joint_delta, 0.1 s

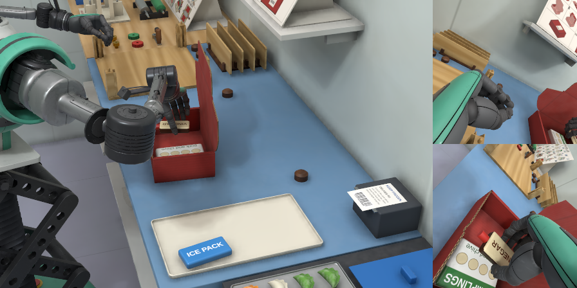R joints 73 84 -76 133 74 -46 -10, 423 -206 110, 18 -11 -98, 53 85 0, 37, tips 16 18 125, 21 71 125, 3 69 125, -13 67 122, -27 66 110. L joints -5 84 -2 114 164 -26 -16, 482 211 213, 1 -95 -31, -100 1 -7, 0, tips 15 -41 124, 21 -51 126, 4 -49 125, -13 -51 122, -28 -53 109. Torso joints 225. Base. Camera -424 -1422 975, 54 66 -53, 77 -64 -1

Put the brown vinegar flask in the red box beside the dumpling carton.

R535387461442456484540485t499515497i500493498m501494498r500498500l500500500 L494501506500503500498500t501498499i500502499m500501500r500500500l500499500 B500500500
